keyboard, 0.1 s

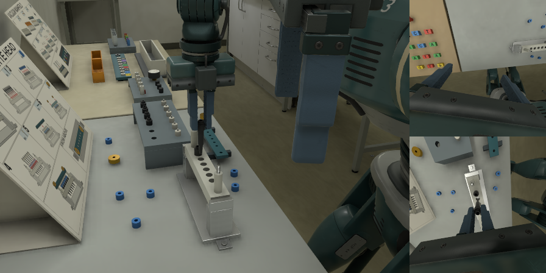R -7 294 633, 0 100 0, 96 0 26, 15. L 73 117 277, 0 100 0, 7 0 100, 110. Base. Camera 458, 0 46 89, 100 0 0

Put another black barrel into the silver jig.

R> d1 f6 w1 x15
